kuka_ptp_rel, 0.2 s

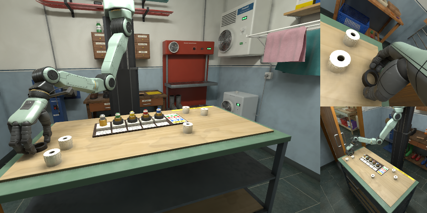R joints 39 28 79 10 -71 -16, 635 -383 31, 0 0 -100, 92 -39 0, 54, tips 19 19 149, 31 92 150, 8 93 150, -13 48 80. Torso joints 685. Base. Camera 1236 -121 300, -91 31 -27, 32 95 -2

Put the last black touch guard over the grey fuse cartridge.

GRIP(45.5)
SET_thumb({thumb_x 0.0, thumb_y 1.0, thumb_z 0.0})
SET_index({index_x 0.0, index_y -3.5, index_z 0.0})
SET_middle({middle_x 0.0, middle_y -2.7, middle_z 0.0})
